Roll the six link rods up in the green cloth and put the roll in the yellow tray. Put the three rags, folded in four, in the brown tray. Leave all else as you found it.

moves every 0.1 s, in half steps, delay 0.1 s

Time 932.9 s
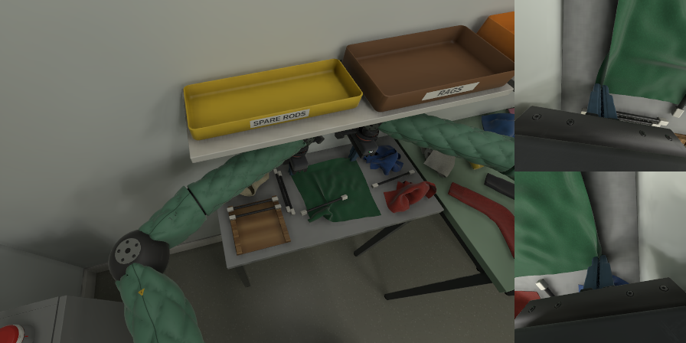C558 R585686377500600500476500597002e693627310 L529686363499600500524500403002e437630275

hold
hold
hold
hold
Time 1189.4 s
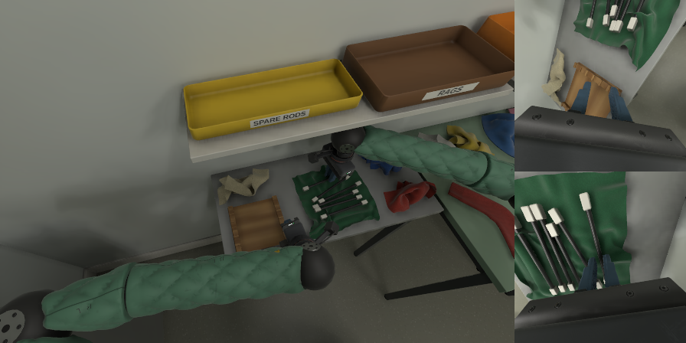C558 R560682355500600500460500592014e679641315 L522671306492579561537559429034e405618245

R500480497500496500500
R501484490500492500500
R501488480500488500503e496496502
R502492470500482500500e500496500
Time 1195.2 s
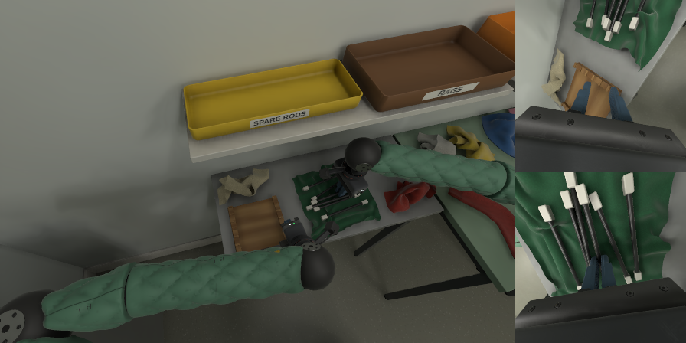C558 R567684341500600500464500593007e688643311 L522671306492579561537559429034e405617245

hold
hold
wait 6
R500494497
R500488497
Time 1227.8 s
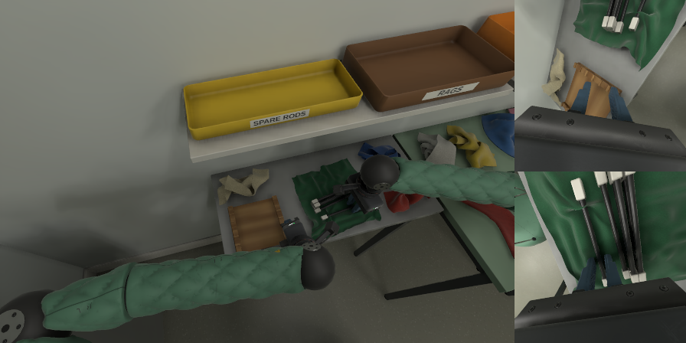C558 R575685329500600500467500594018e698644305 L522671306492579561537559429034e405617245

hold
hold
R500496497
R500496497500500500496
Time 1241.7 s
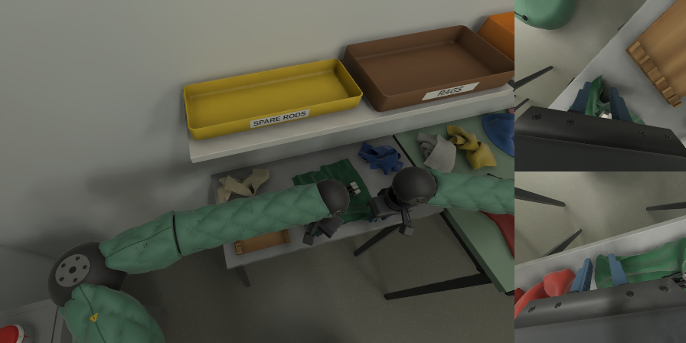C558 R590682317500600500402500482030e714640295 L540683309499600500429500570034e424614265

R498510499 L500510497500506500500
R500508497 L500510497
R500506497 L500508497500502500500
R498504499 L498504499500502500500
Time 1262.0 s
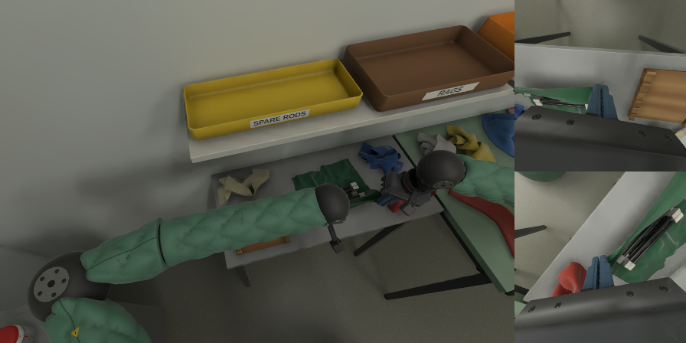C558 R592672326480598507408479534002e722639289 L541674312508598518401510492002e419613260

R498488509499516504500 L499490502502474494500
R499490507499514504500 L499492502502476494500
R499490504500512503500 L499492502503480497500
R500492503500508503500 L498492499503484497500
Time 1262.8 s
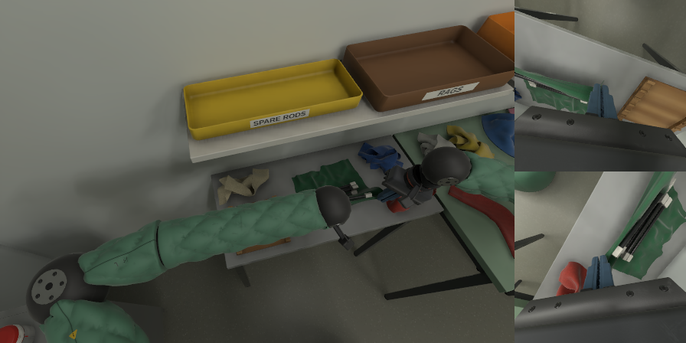C558 R592669329477597510415475546002e723639288 L542672313509597523406516470002e418613259

hold
hold
hold
hold
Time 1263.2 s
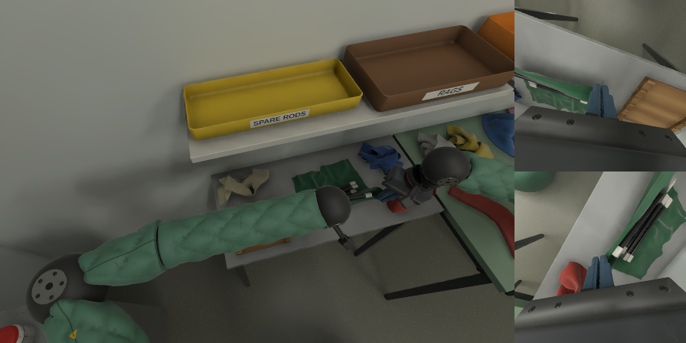C558 R592669329477597510415475546002e723639288 L542672313509597523406516470002e418613259

hold
hold
hold
hold
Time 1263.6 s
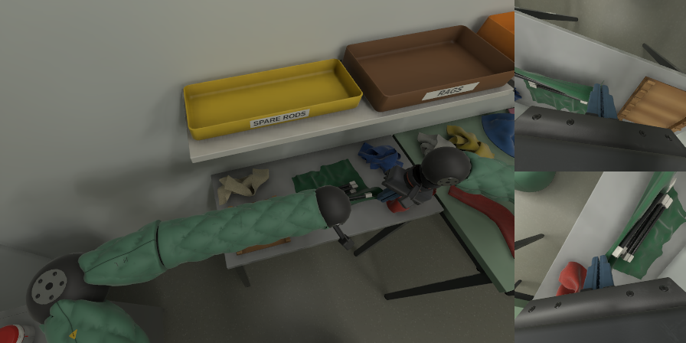C558 R592669329477597510415475545002e723639288 L542672313509597523406516470002e418613259

hold
hold
hold
R500496500499506502500 L497496500500492497500
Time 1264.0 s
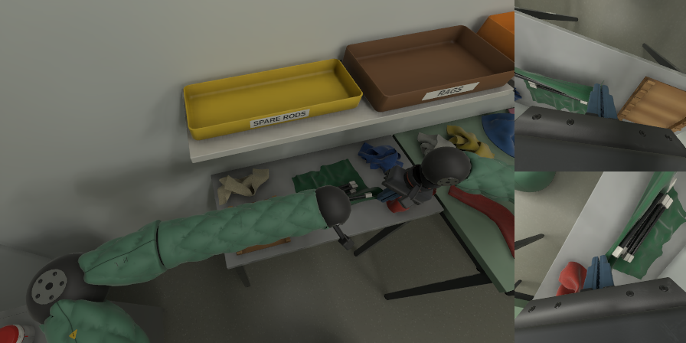C558 R592669329477597510415475545002e723639288 L542672313509597523406516470002e418613259

R499496504497512503500 L496494502500484494500
R498494506495516503500 L496494502499480492500
R498494506493516505500 L496494502498478490500e495506496
R498494509495518506500 L496494505499472489500
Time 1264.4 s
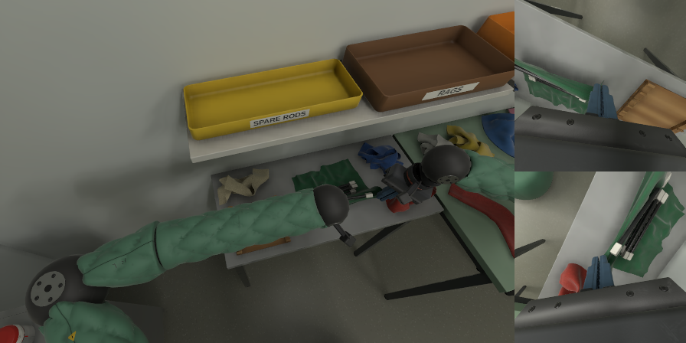C558 R591669330474596509420474554002e723639288 L542671314511597523412521458002e417614259

R499494510493520508500 L496492505498470487500
R499492510492522506500 L496494505499468486500
R498492511492524506500 L495494506499466486500
R498492511493526508500 L492492506499464486500
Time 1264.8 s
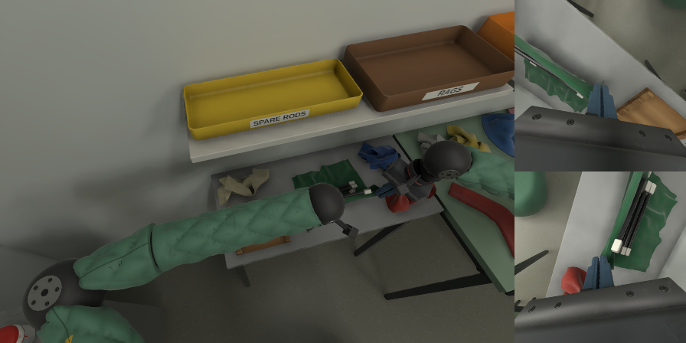C558 R590668332470595508431473567002e723640287 L542670316515595525425528440002e415616257

R498492511492526509500 L493490508499464486500
R498492511492526509500 L495490506499464486500
R500492513491526508500 L492492506499462483500
R500492513491526508500 L492492506499462483500e494512492
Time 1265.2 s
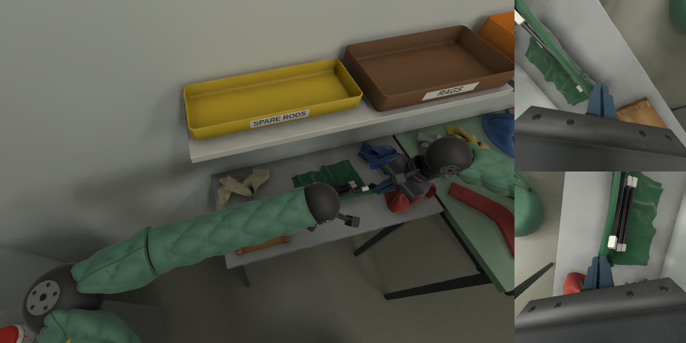C558 R589667335464593508446473580002e724641287 L541669318519594529447535423002e414619255

R500492513492524506500e499502502 L492492506499464486500
R500494513492524506500 L492490506498464487500
R501492514493524508500 L492490506498466487500
R501494511495522506500 L490492505499468489500
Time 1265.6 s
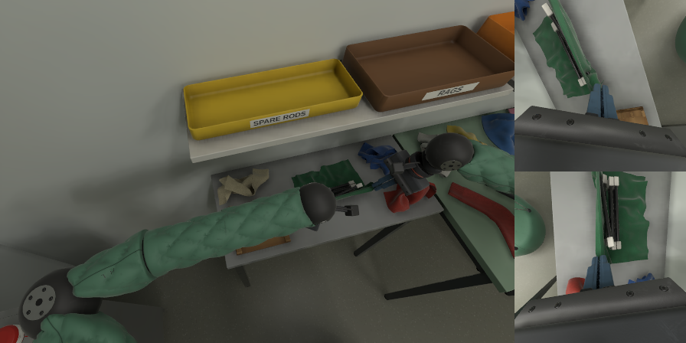C558 R588666337460591508459475588002e724641286 L541668320522592532467538413002e413619254

R502492510495520503500 L490492505499470489500
R501492508495518503500 L492492503499474489500
R502494510495516503500 L493494502499476492500
R503496508497514503500 L493494502500480494500
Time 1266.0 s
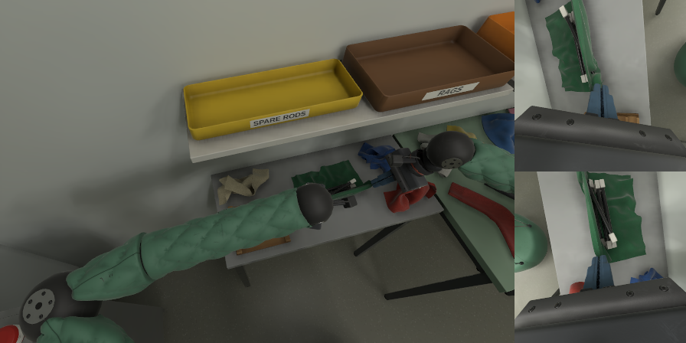C558 R588665339457590509473478594002e724642286 L540667321524590536488540409002e412621253

R503496505499512502500 L492494501498484496500
hold
hold
L493498496
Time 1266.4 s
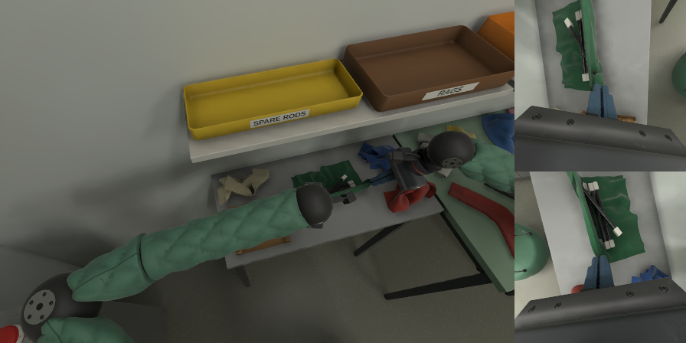C558 R587665340455589510479479595002e725642285 L540666322524590537497539408002e411622253

hold
hold
hold
hold
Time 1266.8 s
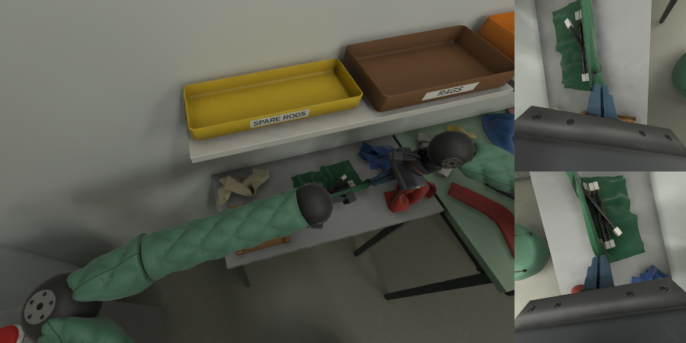C558 R587665340455589510479479595002e725642285 L540666322524590537497539408002e411623253

hold
hold
hold
hold
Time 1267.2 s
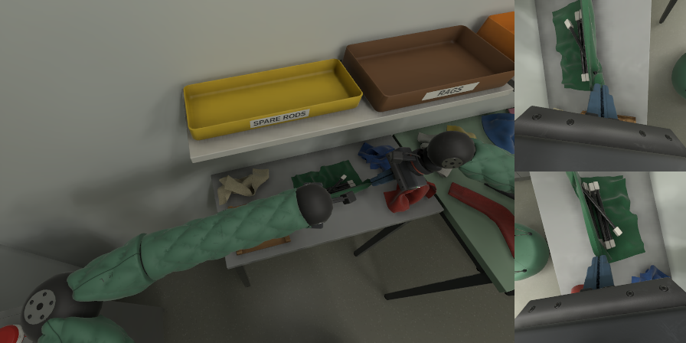C558 R587665340455589510479479595002e725642285 L540666322524590537497539408002e411623253

hold
hold
hold
hold
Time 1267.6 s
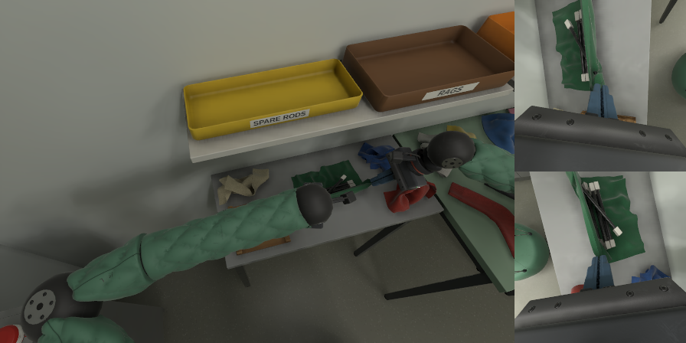C558 R587665340455589510479479595002e725642285 L540666322524590537497539408002e411623253

hold
hold
hold
hold
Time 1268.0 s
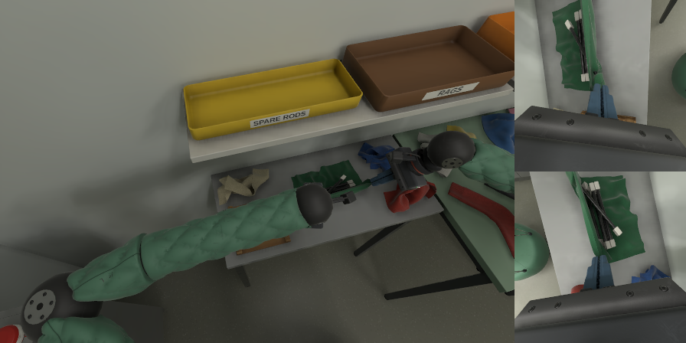C558 R587665340455589510479479595002e725642285 L540666322524590537497539408002e411623253

hold
hold
hold
hold
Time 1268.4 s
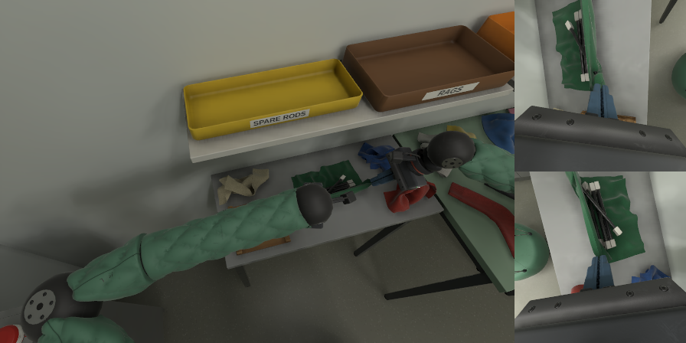C558 R587665340455589510479479595002e725642285 L540666322524590537497539408002e411623253

hold
hold
hold
hold
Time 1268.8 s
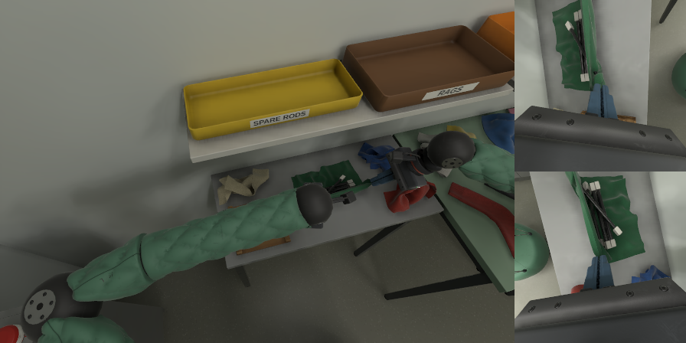C558 R587665340455589510479479595002e725642285 L540666322524590537497539408002e411623253

hold
hold
hold
hold
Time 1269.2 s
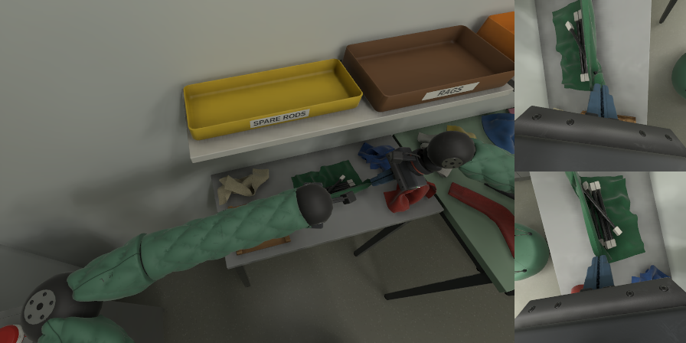C558 R587665340455589510479479595002e725642285 L540666322524590537497539408002e411623253

hold
hold
hold
hold
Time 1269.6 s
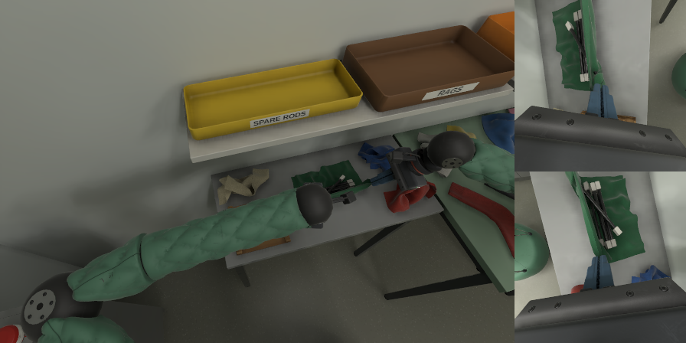C558 R587665340455589510479479595002e725642285 L540666322524590537497539408002e411623253

hold
hold
hold
hold
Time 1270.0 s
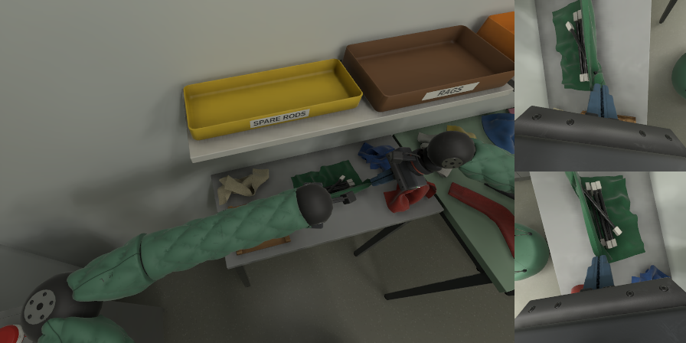C558 R587665340455589510479479595002e725642285 L540666322524590537497539408002e411623253

hold
hold
hold
R503496500 L494498498
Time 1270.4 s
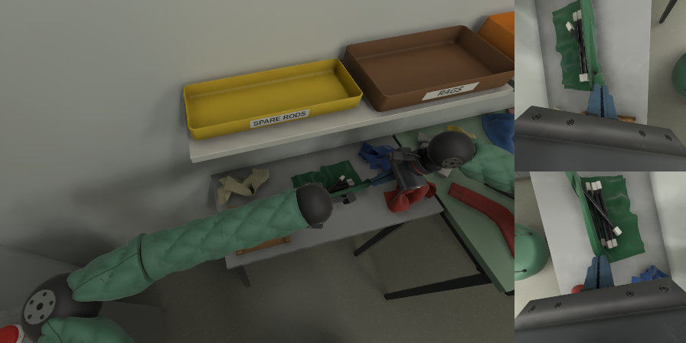C558 R587665340455589510479479595002e725642285 L540666322524590537497539408002e411623253

R501496498 L496498499
R501496498 L498498499
R500496497 L500496497502498501500
R497496497 L500496497
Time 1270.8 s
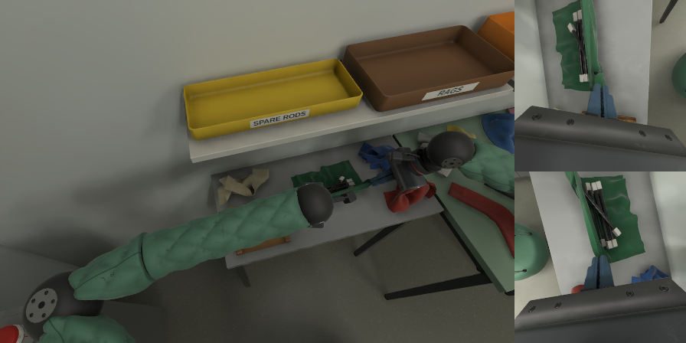C558 R587665340456589510479479595002e725642286 L541666322523590538497539408002e412622254

L498496499
L498498499
R500498497
hold
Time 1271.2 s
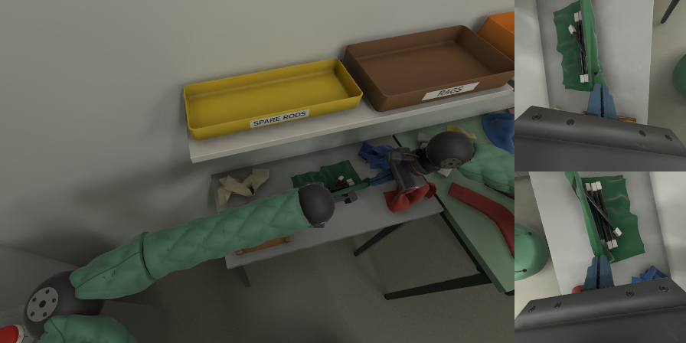C558 R587665340456589511479479595002e724642286 L541666322523590538497540408002e412622254

hold
hold
hold
hold
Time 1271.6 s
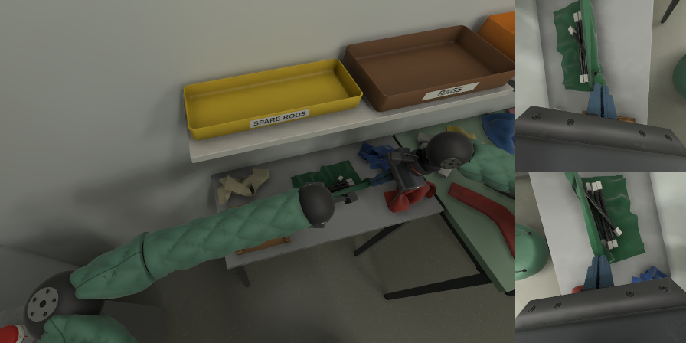C558 R587665340456589511479478595002e724642286 L541666322523590538497540408002e412622254

hold
R497498503499502502500 L495498503498496499500
R495498509497504503500 L491498511498492496500
R491500513497506503500 L488498516498490493500
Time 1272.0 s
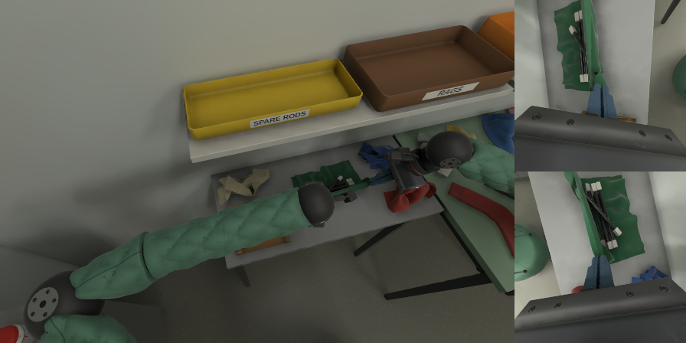C558 R586665340455589510480479596002e724642286 L541666323523590538499539408002e412623254

R491500516499508504500 L489500519498488490500
R490500518498508506500 L486500522498488490500
R489500519496508507500 L485500524499486489500
R487502521498508506500 L485500524499486489500
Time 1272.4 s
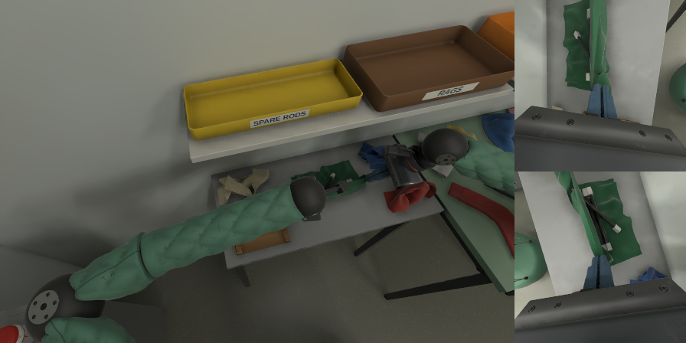C558 R584666345452587511487481597002e722644287 L538667328526588539511537408002e411626252

R490504521498508506500 L485500524498486490500
R490504521497508503500 L485500524497488492500e498510499
R490504521496506502500 L486502522495488490500e498508499
R489504519496504499500e479502519 L486504519494490492500
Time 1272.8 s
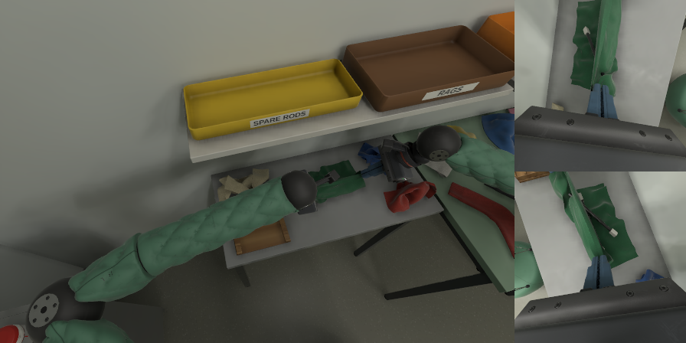C558 R582667349450586511492483598002e720646289 L536667333529587539521534408002e410627251

R490506521494502498500 L487508518492490493500
R490504521493502496500 L488506516492492493500
R490512521490502496500 L487512518488492492500
R490514521488502495500 L487512518488492492500
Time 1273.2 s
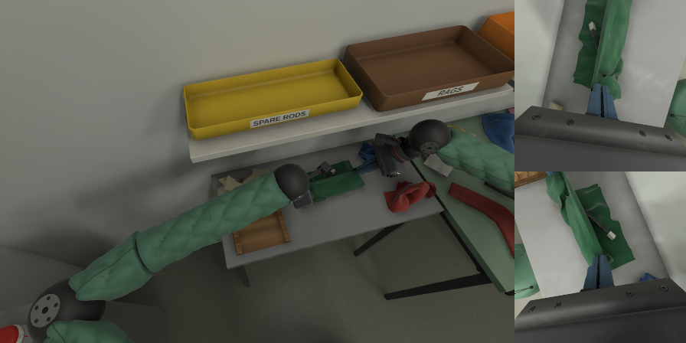C558 R580669353451587507494488599002e717645292 L534669337531588536528528408002e410628251

R491514519488502495500 L490512518487492494500
R493512518488502495500 L490512515488494495500
R493510515488500495500 L491512513490494494500
R492508512491500495500 L492508509491496495500
